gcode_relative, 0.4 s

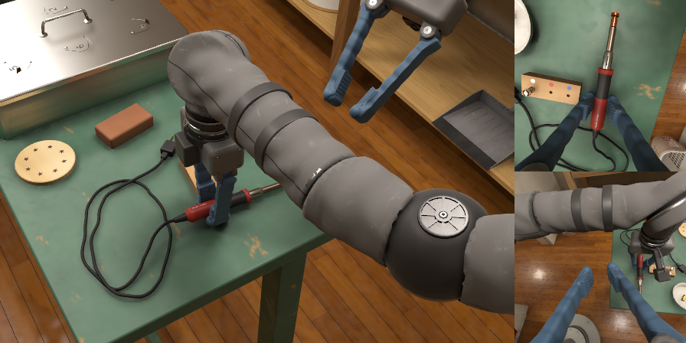R 532 53 1127, 31 67 -67, 90 -43 -2, 24. L 692 85 900, 0 0 -100, -74 67 0, 19. Camera 451 641 1627, 21 -65 -73, -94 -34 4

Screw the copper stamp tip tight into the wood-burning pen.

T2 G91 G1 X-0.1 Y0.0 Z-3.0 A0.1 B0.1 C0.0 S29.7
